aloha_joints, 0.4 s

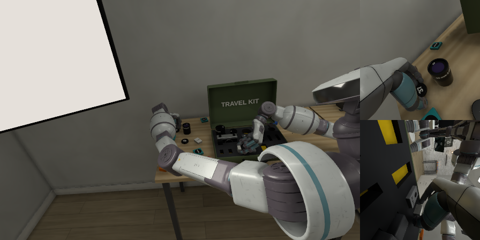R joints 86 30 -57 104 114 -77 -126, 596 109 870, 14 77 -62, -98 18 0, 27, tips 22 25 153, 22 90 155, 9 55 82. L joints 97 38 -43 48 77 -65 -36, 985 433 821, 2 -2 -100, -85 53 -3, 46, tips 22 -22 153, 33 -89 155, 9 -89 155. Torso joints 348. Base. Camera -223 477 1601, 86 -6 -51, -15 -98 -14
[1.698, 0.659, -0.756, 0.840, 1.336, -1.131, -0.620, 0.39, 0.022, -0.022, 0.153, 0.033, -0.089, 0.155, 0.009, -0.089, 0.155, 1.501, 0.522, -1.001, 1.813, 1.989, -1.343, -2.192, 0.22, 0.022, 0.025, 0.153, 0.022, 0.090, 0.155, 0.009, 0.055, 0.082, 0.348, 0.000, 0.000, 0.000]

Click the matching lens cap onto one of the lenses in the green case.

[1.693, 0.660, -0.754, 0.844, 1.335, -1.121, -0.622, 0.21, 0.021, -0.028, 0.153, 0.033, -0.081, 0.155, 0.009, -0.081, 0.155, 1.534, 0.570, -0.969, 1.867, 1.982, -1.323, -2.059, 0.40, 0.022, 0.012, 0.153, 0.021, 0.104, 0.155, 0.009, 0.054, 0.092, 0.348, 0.000, 0.000, 0.000]
